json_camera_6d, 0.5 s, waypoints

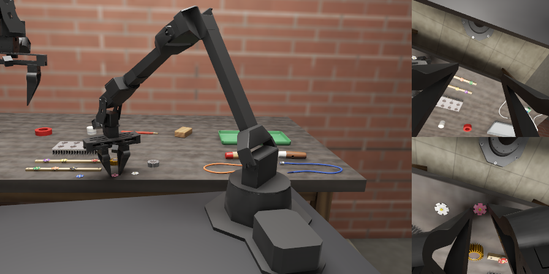R -257 97 962, -3 95 30, -82 15 -55, 24. L -433 -83 761, -6 97 23, -97 0 -24, 66. Camera 392, 3 -96 -29
{"right": {"position": [-0.257, 0.097, 0.962], "rotation": [0.569, 0.265, -0.779, -0.822, 0.146, -0.551], "gripper": 0.024}, "left": {"position": [-0.433, -0.083, 0.761], "rotation": [0.237, 0.242, -0.941, -0.970, -0.001, -0.245], "gripper": 0.066}}

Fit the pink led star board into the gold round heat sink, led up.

{"right": {"position": [-0.259, 0.077, 0.964], "rotation": [0.612, 0.246, -0.752, -0.791, 0.164, -0.590], "gripper": 0.018}, "left": {"position": [-0.433, -0.083, 0.761], "rotation": [0.237, 0.243, -0.941, -0.970, -0.001, -0.245], "gripper": 0.066}}
